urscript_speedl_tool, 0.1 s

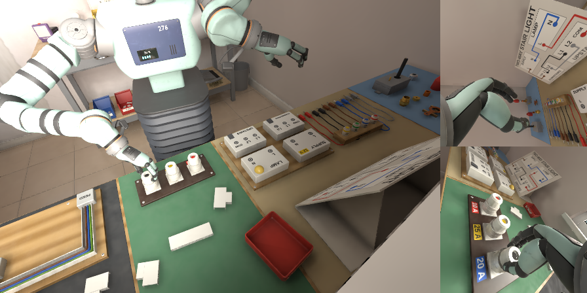R -270 522 446, 1 100 0, 90 0 -43, 26, tips 7 19 104, 19 55 105, 4 60 106. L 154 262 568, 51 74 43, -81 26 52, 43, tips 12 -12 104, 18 -67 105, 4 -68 105. Base. Camera 584, -6 69 72, 100 9 0

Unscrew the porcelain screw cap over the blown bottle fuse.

speedl(in_tool([-0.002, 0.006, 0.001, -0.01, -0.03, -0.30]), a=5) # right
rq_move(222) # right
set_thumb([0.000, 0.000, 0.000]) # right
set_index([0.000, 0.000, 0.000]) # right
set_middle([0.000, 0.000, 0.000]) # right
speedl(in_tool([0.005, -0.002, -0.001, 0.00, 0.00, 0.00]), a=5) # left
rq_move(117) # left
set_thumb([0.000, 0.000, 0.000]) # left
set_index([0.000, 0.000, 0.000]) # left
set_middle([0.000, 0.000, 0.000]) # left
set_base([0.000, 0.000, 0.00])
